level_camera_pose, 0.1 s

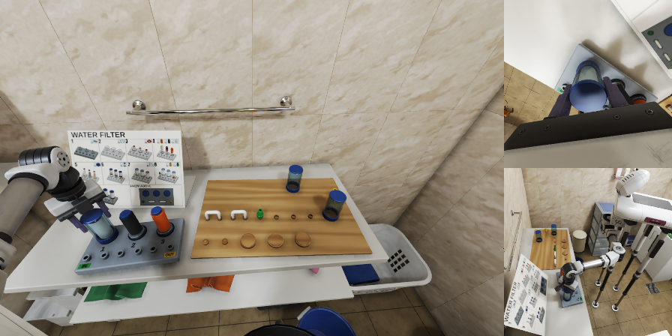R -473 491 353, 0 100 0, 59 0 81, 55. Base. Head 20 39. Camera 1428, 0 63 78, 100 0 0
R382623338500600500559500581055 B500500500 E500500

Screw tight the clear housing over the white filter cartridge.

R382623338500600500561500579072
